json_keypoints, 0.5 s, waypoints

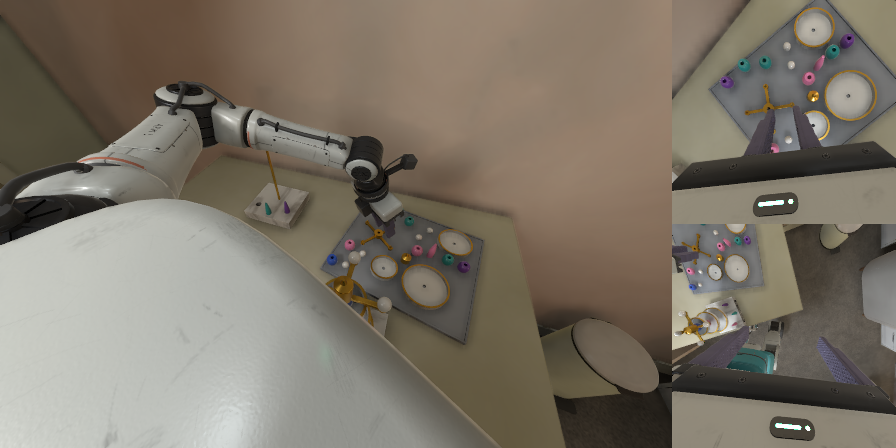R 325 -181 474, 0 0 -100, 0 -100 0, 128. L 500 237 102, 35 -10 -93, -29 -96 0, 34. Base. Head 45 49. Camera 126 55 565, 47 46 -75, 70 -71 0
{"right": {"points": [325.3, -181.3, 593.9, 325.4, -107.3, 473.9, 325.4, -255.3, 474.0]}, "left": {"points": [457.5, 249.3, 213.8, 492.1, 211.0, 102.2, 507.8, 262.6, 102.3]}, "base": [0.0, 0.0, 0.000], "head": [0.780, 0.851]}

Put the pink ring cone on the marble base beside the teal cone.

{"right": {"points": [325.3, -181.4, 593.8, 325.3, -107.4, 473.9, 325.3, -255.4, 473.8]}, "left": {"points": [538.9, 137.4, 204.4, 563.2, 90.8, 93.1, 591.7, 136.6, 93.3]}, "base": [0.1, 0.0, 0.000]}
